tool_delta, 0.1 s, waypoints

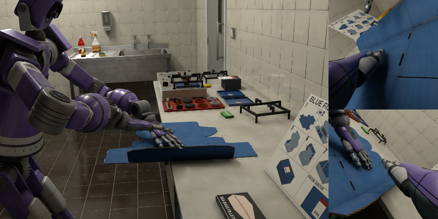R -81 485 1183, 26 96 0, 83 -23 51, 29, tips 55 104 75, 27 144 97, 4 153 102, -18 145 97. L -30 593 1384, 18 98 -12, -66 21 72, 30, tips 56 -104 74, 27 -143 97, 4 -154 101, -18 -145 97. Base. Camera 1420, -1 28 96, 100 4 0

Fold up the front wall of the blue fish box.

R544533504501494525501t500500500i500500500m500500500r500500500 L501507509494501500485t500500500i501504504m501515514r500500500 B500500500
